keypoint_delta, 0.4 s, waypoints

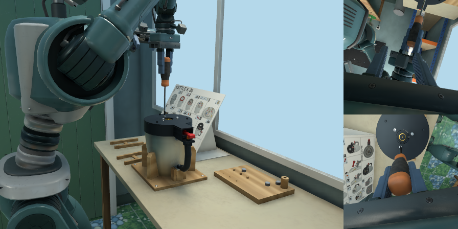R -23 59 991, 0 100 0, -61 0 -79, 29. L -100 -23 1106, 24 46 -85, 95 9 31, 46. Base. Camera 1207, 0 21 98, 100 -1 0

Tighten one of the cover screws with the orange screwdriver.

R499499500465500482535500520 L499500499 B500500500
